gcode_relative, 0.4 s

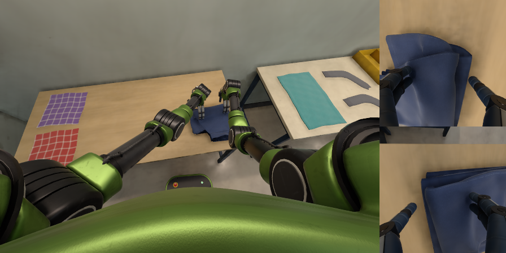R 641 -293 890, -22 -2 -97, -97 -10 22, 101, tips 0 -60 145, 12 58 147, -12 59 146. L 608 -116 890, -23 -2 -97, 97 9 -23, 107, tips 0 59 145, 12 -65 144, -12 -65 144. Base. Camera 96 -6 1740, 42 -3 -91, -8 -100 0

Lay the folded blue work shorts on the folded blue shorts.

T1 G91 G1 X13.1 Y0.7 Z13.6 A0.0 B0.0 C0.0 S100.3
T1 M100 (thumb) 0.0 1.1 0.1
T2 G91 G1 X15.2 Y0.9 Z13.9 A0.0 B0.0 C0.0 S100.7
T2 M100 (index) 0.0 1.9 0.4
T2 M100 (middle) 0.0 3.4 0.5
